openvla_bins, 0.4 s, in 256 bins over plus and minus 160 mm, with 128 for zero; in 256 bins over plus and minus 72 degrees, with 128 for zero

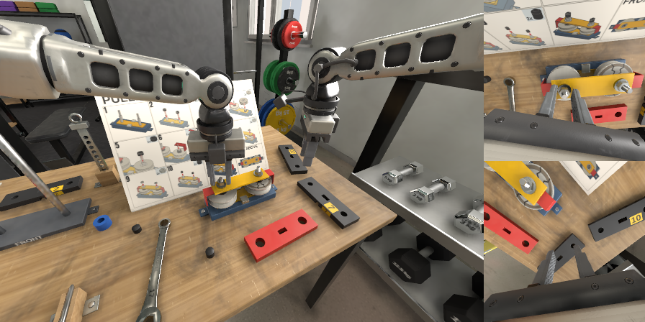R 167 -11 456, 0 81 58, 16 -57 80, 34. L -51 43 424, 0 81 59, 99 -6 9, 26. Base. Head 0 36. Camera 379, 0 -81 -58

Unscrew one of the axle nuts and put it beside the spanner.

128 128 128 128 128 128 80 128 128 128 128 200 180 61 128 128 128 128 128
